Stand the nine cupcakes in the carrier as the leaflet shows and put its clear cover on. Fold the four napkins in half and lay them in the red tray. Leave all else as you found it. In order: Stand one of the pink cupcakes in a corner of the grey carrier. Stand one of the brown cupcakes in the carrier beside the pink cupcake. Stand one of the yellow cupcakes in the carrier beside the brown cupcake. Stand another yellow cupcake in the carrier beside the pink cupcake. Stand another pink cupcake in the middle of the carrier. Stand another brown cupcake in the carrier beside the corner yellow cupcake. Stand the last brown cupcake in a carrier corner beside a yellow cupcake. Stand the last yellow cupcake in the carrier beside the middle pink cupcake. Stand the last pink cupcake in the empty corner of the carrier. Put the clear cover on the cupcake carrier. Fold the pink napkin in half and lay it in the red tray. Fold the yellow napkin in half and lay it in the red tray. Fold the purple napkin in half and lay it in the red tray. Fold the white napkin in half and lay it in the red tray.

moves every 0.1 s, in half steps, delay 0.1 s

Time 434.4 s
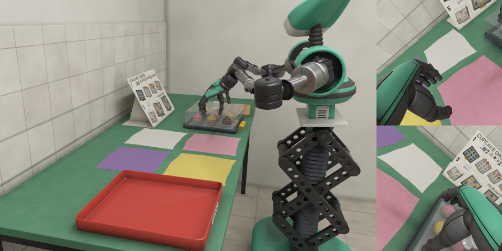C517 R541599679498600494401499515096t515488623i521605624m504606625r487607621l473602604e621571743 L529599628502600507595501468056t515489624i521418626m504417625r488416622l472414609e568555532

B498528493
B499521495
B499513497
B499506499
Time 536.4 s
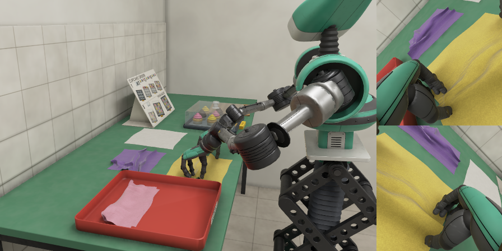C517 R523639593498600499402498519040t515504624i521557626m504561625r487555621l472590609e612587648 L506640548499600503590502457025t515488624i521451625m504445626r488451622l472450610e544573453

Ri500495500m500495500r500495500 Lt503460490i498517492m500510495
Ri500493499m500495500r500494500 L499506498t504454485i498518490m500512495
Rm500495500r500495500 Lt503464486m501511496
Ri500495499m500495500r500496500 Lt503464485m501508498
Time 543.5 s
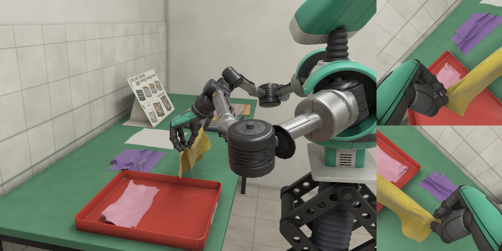C517 R512594550498600499402498517000t516531623i520543623m504543623r488547622l472588610e589575609 L496595504499600502591502459000t517469623i521455624m505457623r488453622l472451610e531558408

B498558504
B498554504
B498548503
B498541503
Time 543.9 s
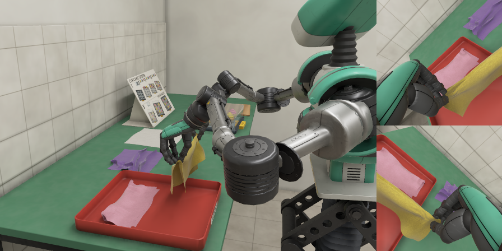C517 R505594523498600499401498516000t516531623i520543623m504543623r488547622l472588610e581575581 L490595477499600502592502460000t517469623i521455624m505457623r488453622l472451610e526558379

B499534502
B499526502
B499516501
B499507500
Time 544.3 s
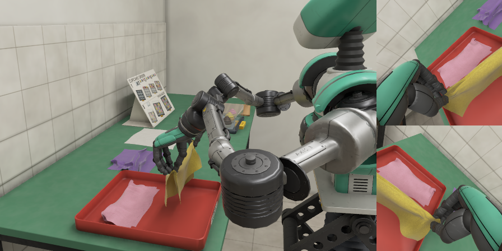C517 R502594511498600499401498516000t516531623i520543623m504543623r488547622l472588610e579575572 L487595464499600503592502461000t517469623i521455624m505457623r488453622l472451610e524558369

hold
hold
hold
hold
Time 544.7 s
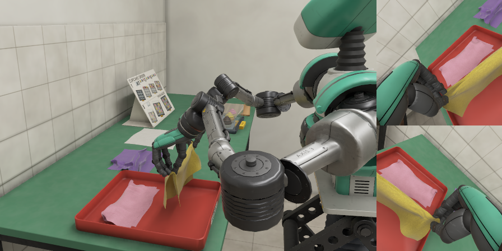C517 R502594510498600499401498516000t516531623i521543623m504543623r488547622l472588610e579575570 L487595463499600502592502461000t517469623i521455624m505457623r488453622l472451610e524558367

hold
hold
hold
hold
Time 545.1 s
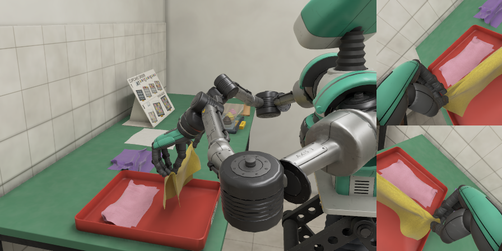C517 R502594509498600499401498516000t516531623i520543623m504543623r488547622l472588610e579575570 L487595463499600502592502461000t517469623i521455624m505457623r488453622l472451610e524558367

hold
R507508496 L509508495
R517518493 L518520492
R524530490499498498500 L529530490499498498500
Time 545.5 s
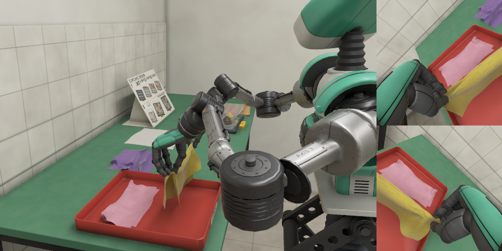C517 R503595510498600499401498516000t516531623i520543623m504543623r488547622l472588610e579575570 L487595463499600502592502461000t517469623i521455624m505457623r488453622l472451610e524558367

R529534490 L533532490
R531536489 L535534489
R530536487500498500500 L534536487500498500500
R530536487 L534538487
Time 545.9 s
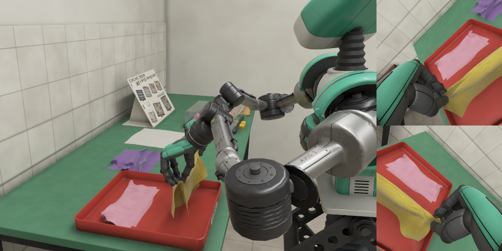C517 R509602507498600498401499515000t516531623i520543623m504543623r488547622l472588610e584578571 L495603461499600502592501462000t517469623i521455624m505458623r488453622l472451610e527561364

R530538487499498498500 L534536487499498498500
R528536488499498498500 L530536487
R523538491 L526536489501498497500
R511536496501498497500 L513534495501498497500
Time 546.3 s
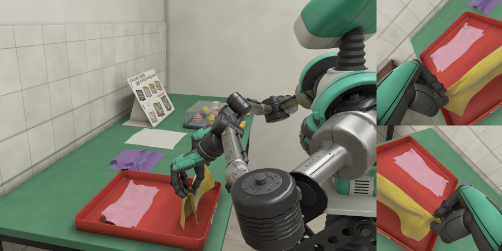C517 R514610505499600498401500514000t516531623i520543623m504543623r488547622l472588610e588581571 L501610458500600501593501463000t517469623i521455624m505458623r488453622l472451610e530564361

R500534500 L502532499
R492528502 L492528502498500497500
R486524504499500498500 L488524503
R486520504 L483522503
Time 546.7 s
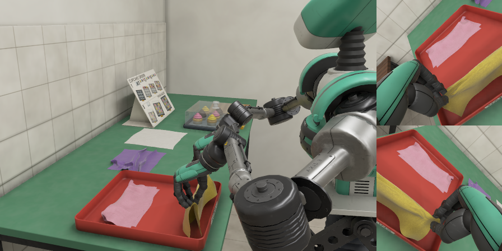C517 R514616505500600498401501513000t516531623i521543623m504543623r488547622l472588610e589582571 L501617458502600501593498464000t517469623i521455624m505458623r488453622l472451610e530566362

R486520504499500498500 L484520505499500498500
R486520504499500498500 L486520504e494500506
R484522505 L486520504501500497500
R482522506498500497500 L481520504501500497500
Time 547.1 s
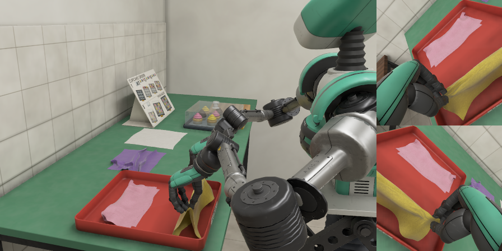C517 R511620505502600497401502513000t516531623i521543623m504543623r488547622l472588610e589583570 L498621458503600500593497464000t517469623i521455624m505458623r488453622l472451610e529566363

R481520507499500494500 L480520505500500496500
R478518506499500494500 L480520505499500494500
R478518506499500494500 L478520506498500492500
R478518506499500494500e485498495 L475520505498500492500
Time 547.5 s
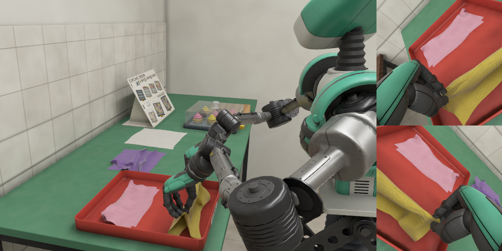C517 R507625506506600497401506513000t516531623i521543623m504543623r488547622l472588610e587584568 L494625459507600500593493464000t517469623i521455624m505458623r488453622l472451610e528568366

R476518507498500492500 L476518507499500494500
R476518507498500492500 L475518505499500494500
R476518507498500492500 L475518505499500494500
R475518505499500494500 L475518505498500492500
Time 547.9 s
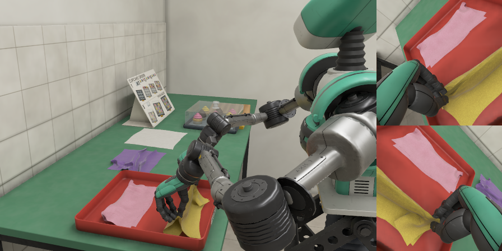C517 R504628507511599495401511513000t516531623i521543623m504543623r488547622l472588610e584584567 L490629460512599499593489464000t517469623i521455624m505458623r488453622l472451610e527569368

R476520507499500494500 L476518507498500492500
R476520507499500494500 L476518507499500494500
R476518507499500494500 L476520507499500494500
R478516506497500495500 L478520506499500494500
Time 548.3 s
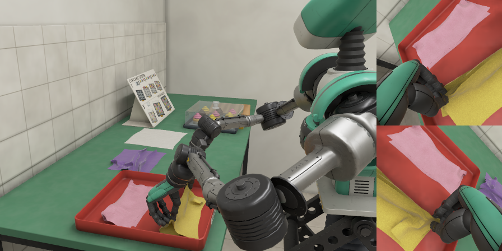C517 R498633509516598494402517512000t516531623i521544623m504543623r488547622l472588610e580585564 L485633462517598498592483464000t517469623i521455624m505458623r488453622l472451610e525570373

R480516505497500495500 L480516505499500494500
R488510503 L488508503
L496502500499500498500
R500500500
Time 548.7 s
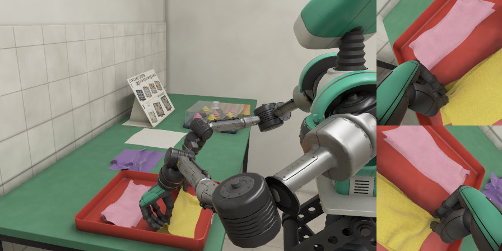C517 R495635510520598493403520512000t516531623i521544623m504543623r488547622l472588610e578585562 L482636463521598497591480464000t517469623i521455624m505458623r488453622l472451610e524571375

hold
hold
hold
L492500502
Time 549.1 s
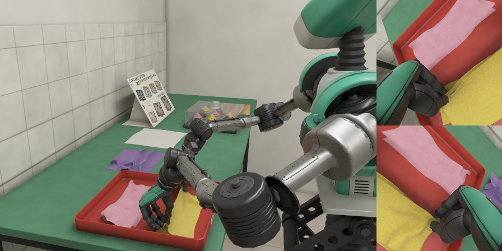C517 R495635509519598493403520512000t516531623i521544623m504543623r488547622l472588610e578586562 L482636463521598496591479464000t517469623i521455624m505458623r488453622l472451610e524571375

R498498501 L486500504
L481498507
R497500502 L481498507
R498500501 L481498507
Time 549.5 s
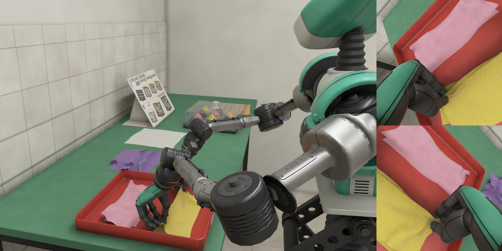C517 R494635510519598493403520512000t516531623i521544623m504543623r488547622l472588610e578585562 L478636464521598496591479464000t517469623i521455624m505458623r488453622l472451610e523571377

R498500501 L481500504
R497498499 L482498506
R496498500 L480498505e493492511
L481498507
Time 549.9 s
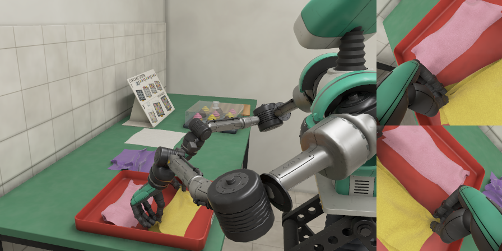C517 R494635510519598493403520512000t516531623i521544623m504543623r488547622l472588610e578585562 L475636465521598496591479464000t517469623i521455624m505458623r488453622l472451610e522571380

R498500501 L482498506
L490500503
hold
hold
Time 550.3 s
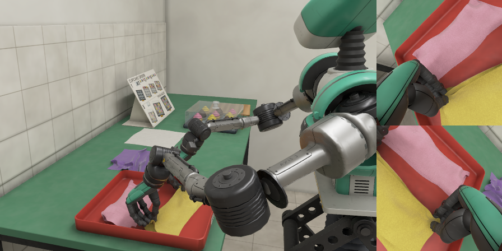C517 R493635510519598493403520512000t516531623i521544623m504543623r488547622l472588610e577585562 L472636466521598496591479464000t517469623i521455624m505458623r488453622l472451610e521570381

hold
R504492500501502497500 L510492497499502498500
R509486499500502496500 L518484494498502497500
R511480498499502494500 L523478491500502496500
R512480497499502494500 L524478493499504494500
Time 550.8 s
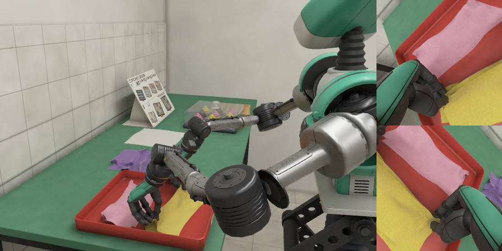C517 R495633510522597492403523513000t516531623i521544623m504543623r488547622l472588610e577585562 L475633465522597496590478463000t517469623i521455624m505458623r488453622l472451610e521569379

R512478497500502496500 L525478492499504494500
R512478497498502497500 L525478492499504494500
R512478497499504494500 L525478492499502494500
R514476496498504492500 L524476493496504493500
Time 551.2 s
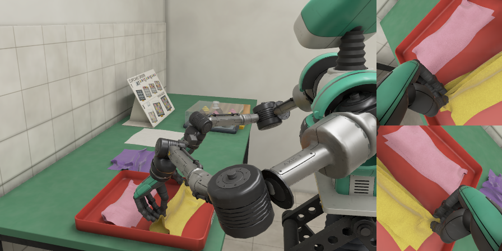C517 R497629509524597491404525514000t516531623i521544623m504543623r488547622l472588610e577584563 L480629463526596495588474461000t517469623i521455624m505458623r488453622l472451610e522568377

R516472495498504492500 L525476492496504493500
R517470497498502492500 L525476492499502494500
R519468496498500492500 L526474494499500494500
R519468493498498492500 L524472493498498492500
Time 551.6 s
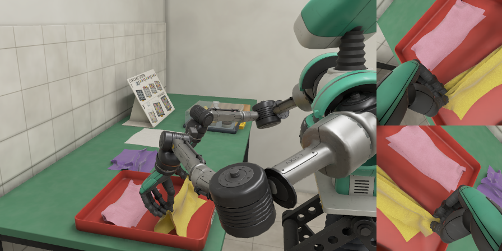C517 R501623508530595489406531516000t516531623i521544623m504543623r488547622l472588610e576582563 L485624462530595493587469461000t517469623i521455624m505458623r488453622l472451610e522566375

R519468493498498492500 L524472493497498490500
R518470494498496492500 L522470494498498492500
R517470497497496490500 L524470493498498492500
R519470496497496490500e492486507 L524470493498496492500
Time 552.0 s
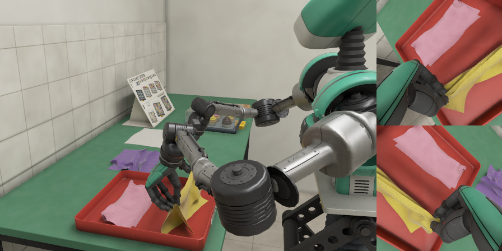C517 R504618507534593488408536514000t516531623i521544623m504543623r488547622l472588610e575581564 L489619461535593492586465462000t517469623i521455624m505458623r488453622l472451610e522565374

R518470494498498492500 L524470493497496490500e497484495
R518472494498498492500 L524470493498498492500
R516472495498498492500 L522470494498498492500
R516476495499496494500 L520476495498498492500
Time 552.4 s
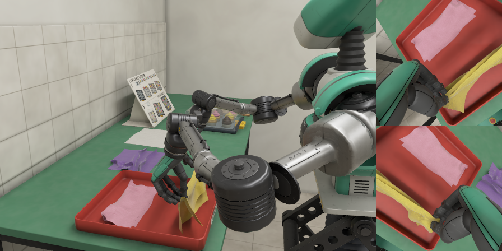C517 R508612506540591487410541512000t516531623i521544623m504543623r488547622l472588610e574579565 L495613459540591491584459465000t517469623i521455624m505458623r488453622l472451610e522562372

R511484498 L512484497
hold
hold
hold
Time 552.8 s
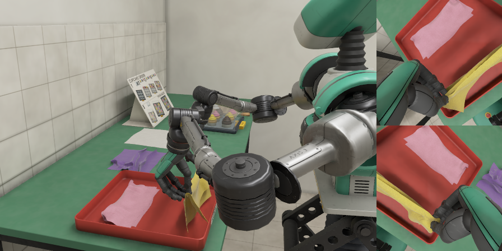C517 R510609506541590487410543510000t516531623i521544623m504543623r488547622l472588610e574578565 L497610459543590491583457466000t517469623i521455624m505457623r488453622l472451610e522561372

hold
hold
hold
hold
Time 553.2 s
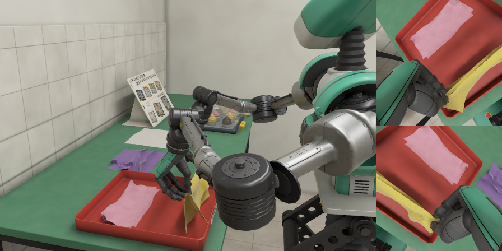C517 R510609506542590487410543510000t516531623i521544623m504543623r488547622l472588610e574578565 L497610459543590491583457466000t517469623i521455624m505457623r488453622l472451610e522561372

hold
hold
hold
hold
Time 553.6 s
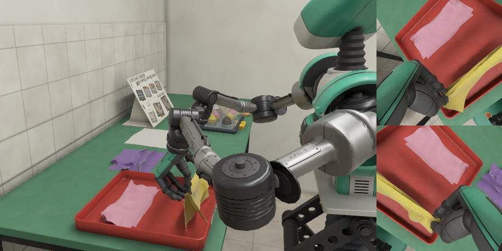C517 R510609506542590487410543510000t516531623i521544623m504543623r488547622l472588610e574578565 L497610459543590491583457466000t517469623i521455624m505457623r488453622l472451610e522561372

hold
hold
hold
hold
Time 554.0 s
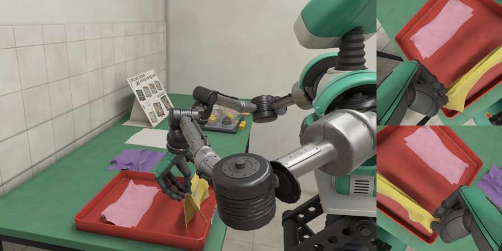C517 R510609506542590487410543510000t516531623i521544623m504543623r488547622l472588610e574578565 L497610459543590491583457466000t517469623i521455624m505457623r488453622l472451610e522561372

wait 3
R496504500500500496500 L496504500498500497500
R492510502499500494500 L492510502499500494500
R489514502498500492500 L490514503498500492500
R490516503498500492500 L489516502498500492500
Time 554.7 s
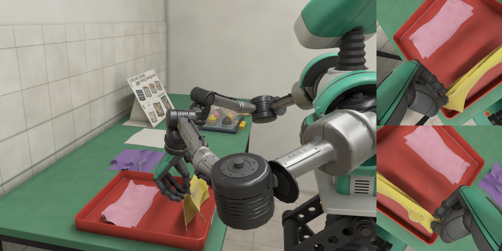C517 R509611506545588487412546510000t516531623i521544623m504543623r488547622l472588610e573578564 L496612459546588490582454466000t517469623i521455624m505457623r488453622l472451610e521562374

R490516503498500492500 L489516502498500492500
R489516504498500492500 L490516503498500492500
R486516504498500492500 L486514504499500494500
R482516506 L481516504500500496500
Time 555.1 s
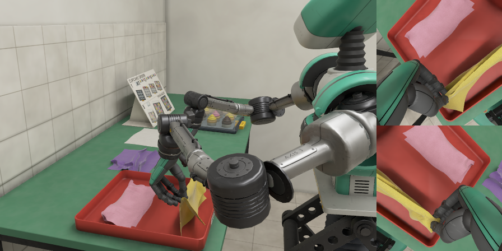C517 R506614507550585485415551509000t516531623i521544623m504543623r488547622l472588610e571579562 L493615460551585489579449467000t517469623i521454624m505457623r488453622l472451610e520563377

R478514506 L478516506
R476514507 L476514507499500498500
R476514507500500500500 L475512505
R476514507 L475512505
